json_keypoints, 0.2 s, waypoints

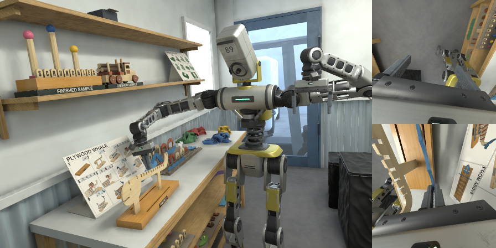R 418 -408 129, -7 16 -99, 39 -90 -17, 5. L 248 329 390, 0 0 -100, 0 -100 0, 110. Base. Camera 1313 457 553, -81 -55 -18, -55 83 -9
{"right": {"points": [425.9, -426.4, 247.5, 412.8, -396.1, 131.4, 422.6, -418.9, 127.1]}, "left": {"points": [248.4, 328.7, 510.2, 248.4, 263.6, 390.2, 248.4, 393.6, 390.1]}, "base": [0.0, 0.0, 0.000]}

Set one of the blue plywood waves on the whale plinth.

{"right": {"points": [500.4, -403.1, 231.0, 489.4, -368.4, 116.2, 495.2, -387.1, 111.8]}, "left": {"points": [247.8, 329.7, 509.4, 247.6, 264.5, 389.5, 247.9, 394.5, 389.3]}, "base": [-0.2, 0.0, 0.000]}
